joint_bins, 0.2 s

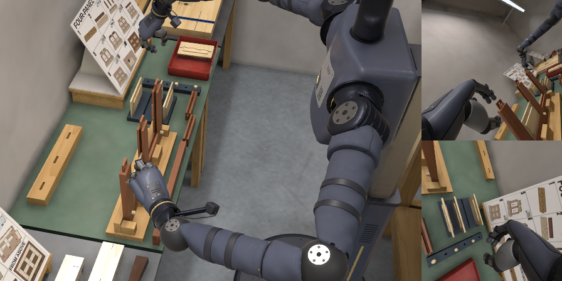R joints 69 51 -71 70 68 -72 -13, 617 -421 1026, -24 -37 -90, 84 38 -38, 21, tips 15 29 124, 24 65 125, 6 64 125, -10 40 66, -21 39 60. L joints 44 74 -63 97 -4 35 73, 537 258 1113, 39 -60 -70, -38 58 -72, 35, tips 15 -22 125, 24 -72 126, 6 -72 125, -9 -40 66, -21 -39 60. Torso joints 831. Camera 353 1106 2125, 3 -71 -71, -99 -9 5

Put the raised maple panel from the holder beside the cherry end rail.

127 124 129 132 121 140 162 55 128 128 128 128 128 128 128 128 128 128 128 128 128 128 128 128 128 128 128 128 128 128 93 128 128 128 128 128 128 128 128 128 128 128 128 128 128 128 128
